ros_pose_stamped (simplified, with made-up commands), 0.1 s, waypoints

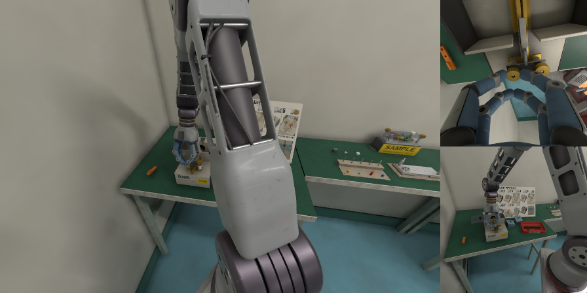R 710 -190 926, -11 27 -96, -93 -37 0, 18, tips 19 -17 146, 18 17 146, -18 6 143, -18 -6 143. Base. Head -50 37. Camera 270 123 1388, 51 -62 -60, -77 -64 0
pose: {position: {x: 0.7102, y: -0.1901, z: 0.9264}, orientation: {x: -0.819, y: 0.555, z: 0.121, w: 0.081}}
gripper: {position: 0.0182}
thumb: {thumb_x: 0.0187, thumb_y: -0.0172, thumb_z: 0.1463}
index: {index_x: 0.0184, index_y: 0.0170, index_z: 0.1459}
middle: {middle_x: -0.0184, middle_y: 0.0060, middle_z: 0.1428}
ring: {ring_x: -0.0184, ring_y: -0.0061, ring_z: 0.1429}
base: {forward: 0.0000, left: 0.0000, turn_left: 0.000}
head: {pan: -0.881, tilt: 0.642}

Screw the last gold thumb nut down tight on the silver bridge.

pose: {position: {x: 0.7216, y: -0.1890, z: 0.9265}, orientation: {x: -0.551, y: 0.821, z: 0.080, w: 0.122}}
gripper: {position: 0.0039}
thumb: {thumb_x: 0.0189, thumb_y: -0.0061, thumb_z: 0.1413}
index: {index_x: 0.0194, index_y: 0.0024, index_z: 0.1407}
middle: {middle_x: -0.0184, middle_y: 0.0009, middle_z: 0.1407}
ring: {ring_x: -0.0184, ring_y: -0.0002, ring_z: 0.1400}
base: {forward: 0.0000, left: 0.0002, turn_left: 0.000}
head: {pan: -0.865, tilt: 0.644}
